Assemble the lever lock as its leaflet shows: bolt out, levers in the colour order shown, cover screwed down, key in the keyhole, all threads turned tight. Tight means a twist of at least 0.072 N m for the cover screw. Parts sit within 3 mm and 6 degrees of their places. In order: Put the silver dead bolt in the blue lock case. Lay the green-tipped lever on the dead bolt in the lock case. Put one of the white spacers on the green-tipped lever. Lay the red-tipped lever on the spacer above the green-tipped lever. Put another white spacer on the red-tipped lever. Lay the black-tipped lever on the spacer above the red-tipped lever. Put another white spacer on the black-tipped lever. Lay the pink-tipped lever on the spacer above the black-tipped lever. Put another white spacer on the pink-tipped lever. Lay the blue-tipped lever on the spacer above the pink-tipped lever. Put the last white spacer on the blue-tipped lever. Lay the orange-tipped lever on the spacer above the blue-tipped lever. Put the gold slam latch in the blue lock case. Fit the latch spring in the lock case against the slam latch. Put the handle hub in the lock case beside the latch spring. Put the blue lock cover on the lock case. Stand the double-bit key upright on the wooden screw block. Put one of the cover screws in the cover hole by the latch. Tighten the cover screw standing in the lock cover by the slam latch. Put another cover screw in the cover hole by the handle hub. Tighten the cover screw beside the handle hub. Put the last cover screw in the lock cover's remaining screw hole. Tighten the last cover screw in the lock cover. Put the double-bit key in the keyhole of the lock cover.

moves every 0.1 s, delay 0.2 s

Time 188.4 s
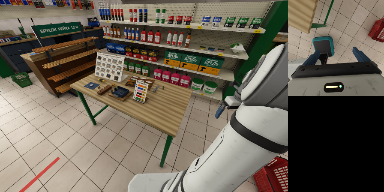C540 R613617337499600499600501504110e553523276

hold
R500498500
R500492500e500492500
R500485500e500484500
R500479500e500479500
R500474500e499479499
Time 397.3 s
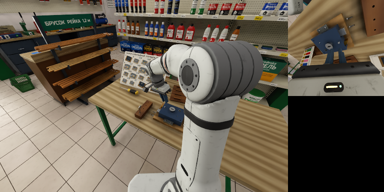C540 R534615367536593493441529576015e530525288

R499499501498480513500
R499499500498479512500
R499499500499479512500
R498498500500479512500
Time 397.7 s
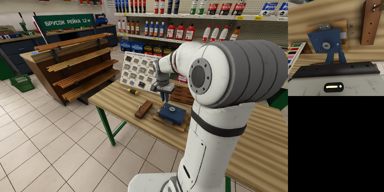C540 R533615367519598497417518553015e533523284

R499498500500480511500
R502501500500485508500
R505504500501492504500
R504509499501497502500
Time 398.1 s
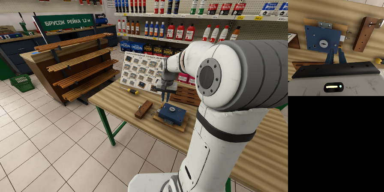C540 R533615367503600499403503526015e535523281

R501512499
R500512500
R499509500
R500505500
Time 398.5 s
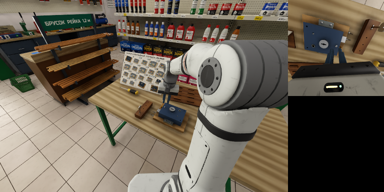C540 R534619367500600500402500521015e536523281

R500502500
R500501500
hold
hold
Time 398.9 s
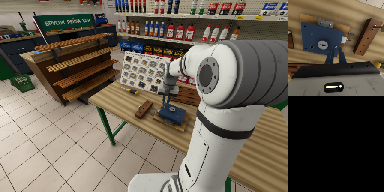C540 R534621367500600500402500522015e536523282

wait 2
R500508499499500500500
R500516499
R500518500
R500513500500499500500
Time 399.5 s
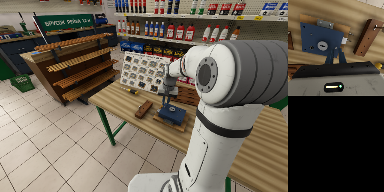C540 R534623367500600499402500522015e536523283

R500507500
hold
hold
R500500500500500500485
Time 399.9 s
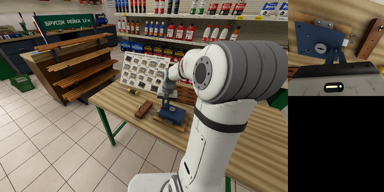C540 R534628367500600499402500521015e536524286

hold
hold
hold
hold
hold
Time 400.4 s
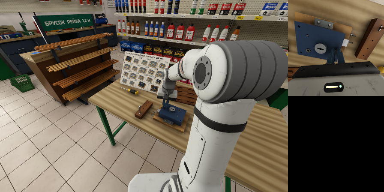C540 R534628367500600499402500521008e536524286

R500500500
R500501500500505500500
R500501500500526500500
R500501500500547500500
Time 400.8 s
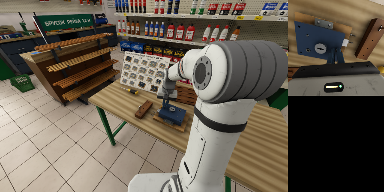C540 R534628367500600499402500521007e536524286

R500501500500557500500
R500501500500560500500
R500501500500561500500
R500501500500561500500
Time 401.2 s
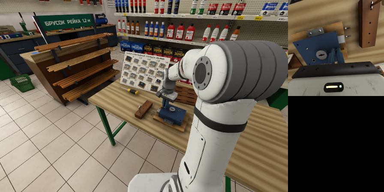C540 R534628367500600499429500571007e536524286

R500501500500560500500
R500501500500560500500
R500501500500560500500
R500501500500560500500
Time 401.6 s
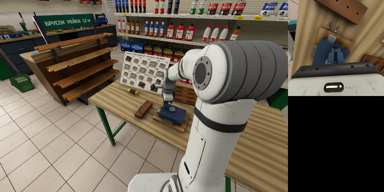C540 R534628367500600499511500599007e536524286

R500501500500560501500
R500501500500560501500
R500501500500561500500
R500501500500560500500
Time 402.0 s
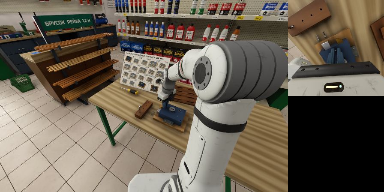C540 R534628367500600499584500554007e536524286

R500501500500560500500
R500501500500560500500
R500501500500560500500
R500501500500560500500
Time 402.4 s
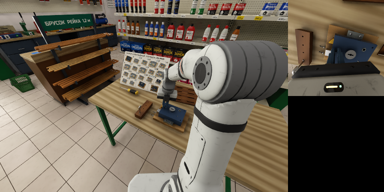C540 R534628367500600499595500468007e536524286

R500501500500560500500
R500501500500560500500
R500501500500560500500
R500501500501560500500
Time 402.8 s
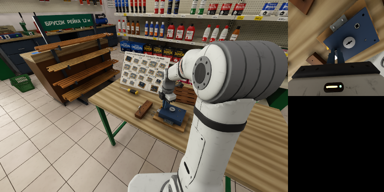C540 R534628367500600499534499406007e535524286

R500501500501560500500
R500501500500560500500
R500501500500560500500
R500501500500556500500
